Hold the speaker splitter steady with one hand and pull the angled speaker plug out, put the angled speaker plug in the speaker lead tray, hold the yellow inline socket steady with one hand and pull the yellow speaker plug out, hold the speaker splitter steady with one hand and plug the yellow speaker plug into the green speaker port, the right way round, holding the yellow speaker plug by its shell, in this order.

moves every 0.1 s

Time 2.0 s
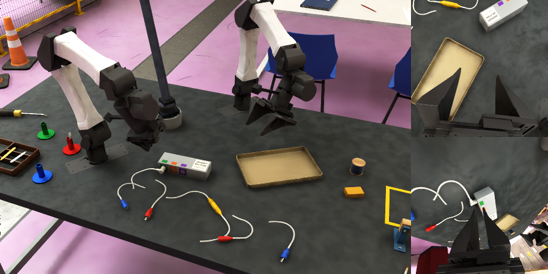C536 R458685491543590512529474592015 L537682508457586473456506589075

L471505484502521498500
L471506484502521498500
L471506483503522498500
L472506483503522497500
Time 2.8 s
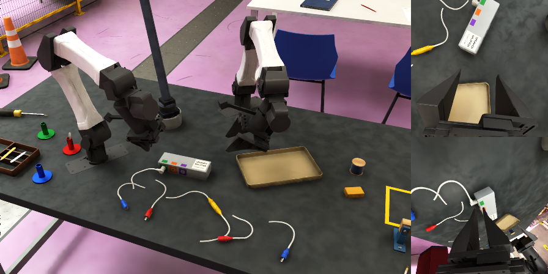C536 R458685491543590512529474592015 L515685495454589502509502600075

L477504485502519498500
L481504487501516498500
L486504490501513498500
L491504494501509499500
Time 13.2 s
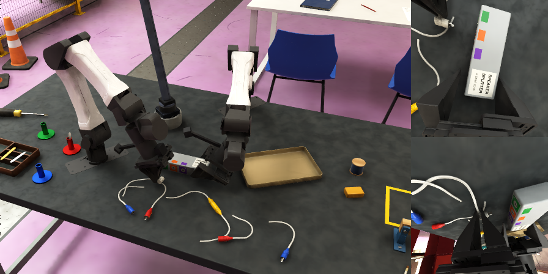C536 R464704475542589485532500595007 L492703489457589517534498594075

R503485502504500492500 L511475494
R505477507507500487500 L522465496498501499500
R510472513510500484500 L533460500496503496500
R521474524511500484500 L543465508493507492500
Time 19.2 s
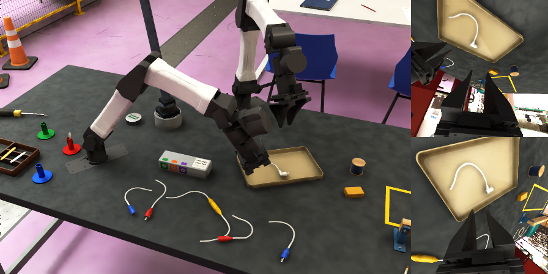C536 R542689479556583501581445518024 L559671498523587457588501548030

R452486467503494496506 L458519473
R452486466503494496500 L452522469
R452487467504495496500 L451522467
R453487468504495496500 L452521466
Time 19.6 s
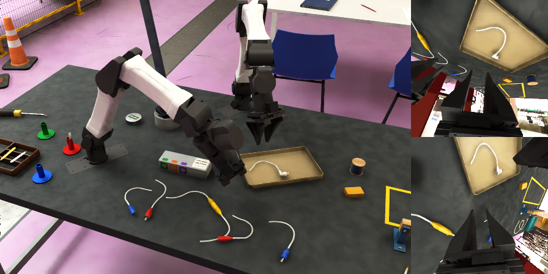C536 R524684466560580508577440521030 L542679487523587457588501548030

R453486469504495496500 L453521466
R452485469504494496500 L452521466
R452485469504494496500 L453521467
R452486469504495496500 L453521468
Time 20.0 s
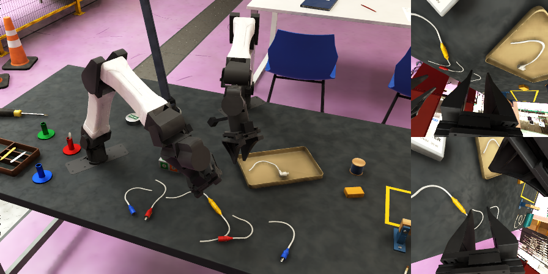C536 R507680453563576516573435523030 L524687474523587456588501548030

R453486469504495496500 L452522469
R456487471504495496500 L453522470
R461489474503496497500 L458521473
R469492480503497497500 L467517480
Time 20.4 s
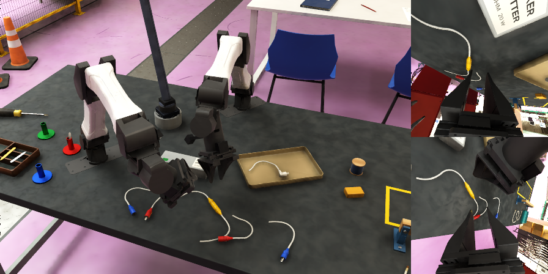C536 R492675443565573522569432524030 L509693464523587456588501548030

R478494486 L477512486
R488497493 L488506493
hold
hold
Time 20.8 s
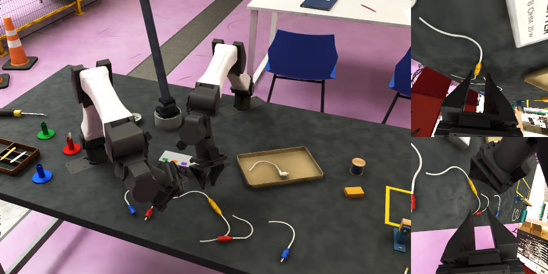C536 R486674440565572524568430524030 L502696460523587456588501547030

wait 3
L501502500
hold
hold
L503508494499500499500
L504514488
L505517486499501499500
L505517486499501499500
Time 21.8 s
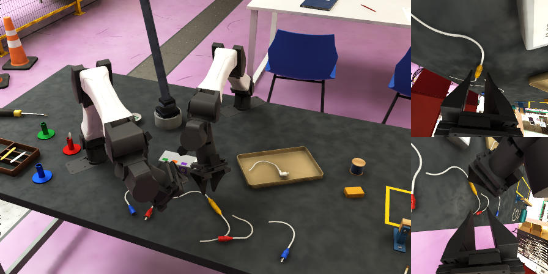C536 R486674440565572524568430524030 L503700457523587456588501547030

L505516488
L504514490
L502509494
L501505497499500500470
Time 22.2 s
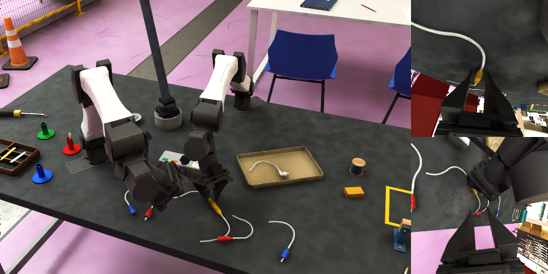C536 R486674440565572524568430524030 L505705454523586455588501547030

hold
L499501499500501500500
L498501498
hold
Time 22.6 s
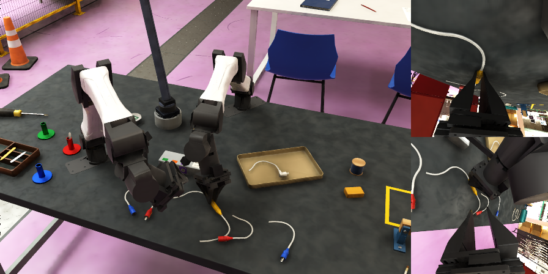C536 R486674440565572524568430524030 L505705454524586455588500547013

hold
L499489500
R502500501501498499500 L499476502499501501500
R508500506502496497500 L501463508497504503500
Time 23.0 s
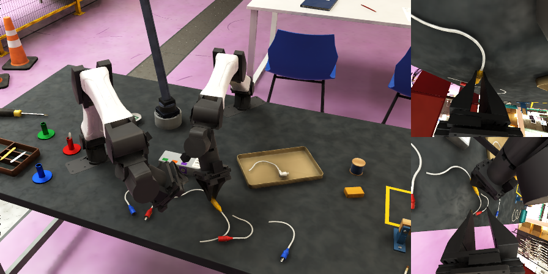C536 R487674440566571525567430525030 L505700454523586454589501546013

R516500512504494495500 L503456514494508504500
R525501517507491492500 L503457520491511505500
R531503520508488490500 L504465523491511506500
R533504522509487490500 L504474521492510505500
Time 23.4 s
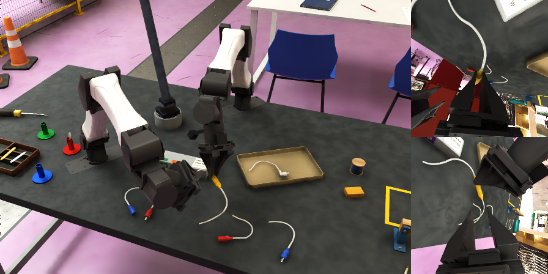C536 R496675446568562538556422526030 L506686461511582443593511534013

R531503521508489491500 L503482516494507504500
R526502518507491492500 L502488509
R518501513505493494500 L501494504499502501500
R510501508
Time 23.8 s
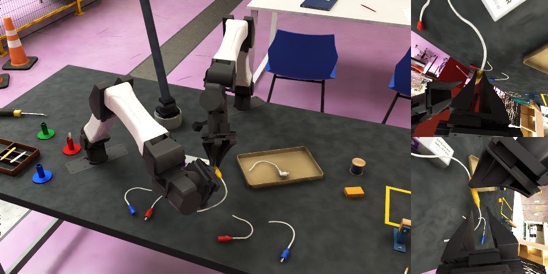C536 R504676451569553549547415525030 L507682464506580440594515530013

hold
hold
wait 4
R505507505499498498500
R509513510497496497500
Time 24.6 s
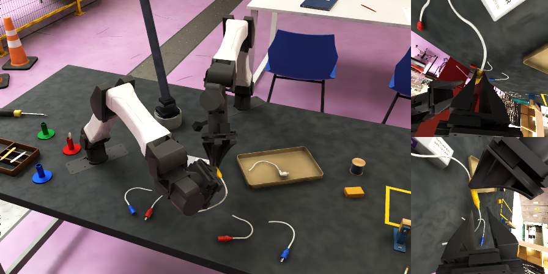C536 R506677453568552551545415527030 L507682464506580440594515529013

R511516512496496497500
R510513511496496497500
R509510509
R508508508
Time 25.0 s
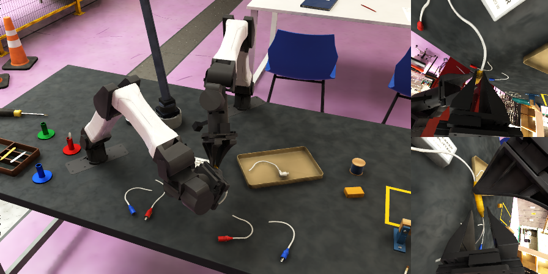C536 R509682457568552552541415532030 L507682464506580440594515529013

R506505505
R503502502500500500470
hold
hold
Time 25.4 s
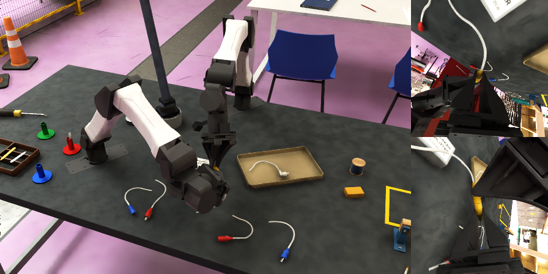C536 R511683458568551553540414531013 L507682464506580440594515529013

hold
hold
hold
R502501496497500499500 L498503507503502500500
R504501492496501497500 L496507515507503501500
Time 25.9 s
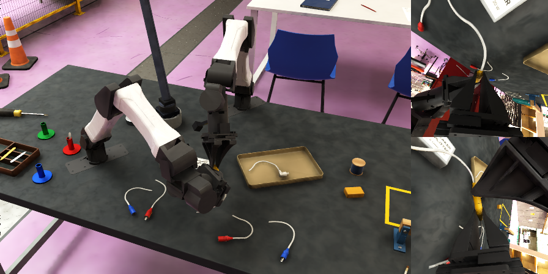C536 R511683458568551552540414532013 L507682465506580440595515529013

R506501489494501496500 L495510522510503501500
R507501486493501495500 L494513528513504502500
R508501483491501495500 L493515534516505502500
R509501482491502494500 L492516538518505503500
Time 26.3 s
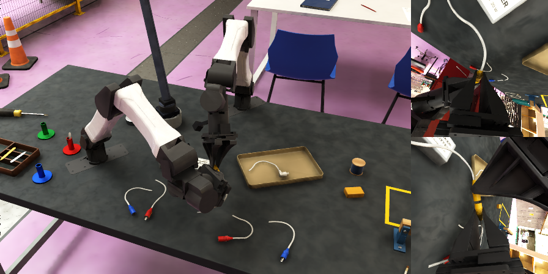C536 R512683456569552550539415535013 L506684467504583444595514528013

R508501483492502494500 L492515537
hold
hold
hold
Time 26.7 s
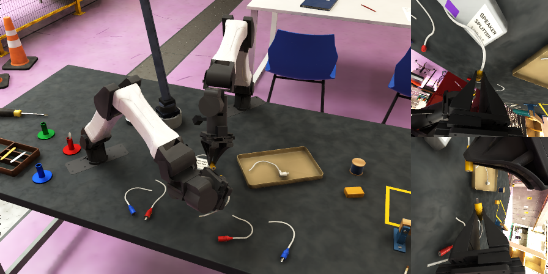C536 R513683453572551547536415538013 L505687474501588453596513526013

hold
hold
hold
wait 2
R490498503501501501500 L503499492501499500500
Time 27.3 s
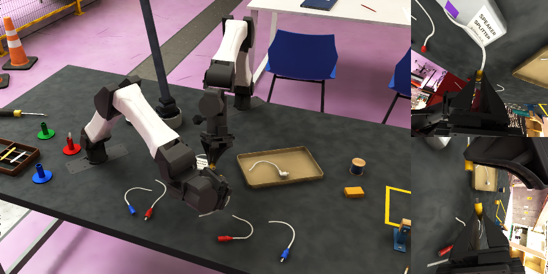C536 R513683453572551547536415538013 L505687474502589454596512527013

R478496507503502503500 L508499479501498499500
R463492513506503505500 L511498464500496498500
R454490518508503506500 L515500455500494496500
R448489521510504507500 L511507453500491494500
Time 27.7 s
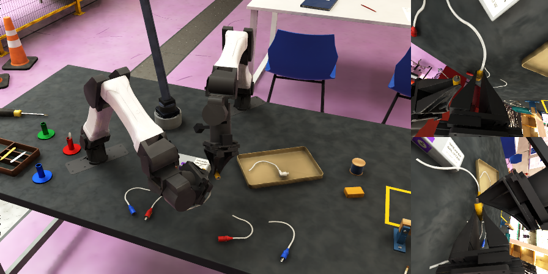C536 R499681458570553548543415530013 L509686460507588453594510532013

R447490522511504508500 L504517459500489492500
R447491527511504508500 L495527478499489493500
R450494533511504508500 L486532496499491494500
R455497540512505509500 L485534505500493496500
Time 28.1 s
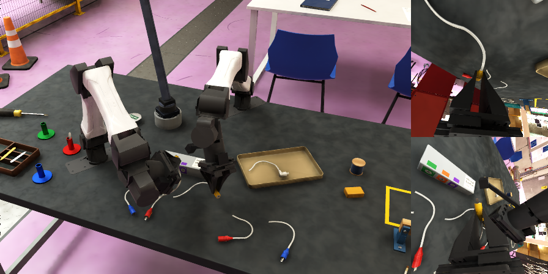C536 R479678469567553552554417514013 L506696453520587455590502544013

R462502544512505509500 L490529503499495497500
R469505550513505510500 L494526501
R474508554513505510500 L498522500500499499512
R479509551511505510500 L500513500
